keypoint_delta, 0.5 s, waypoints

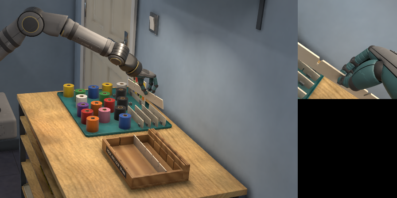R 38 633 1768, 11 98 17, 90 -17 39, 0, tips 13 33 104, 18 45 105, 3 47 105. Base. Camera 803, 2 35 94, 100 -7 0

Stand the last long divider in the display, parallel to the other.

R490548295486500495479504491t502504499i500496499m500499500 B500500500
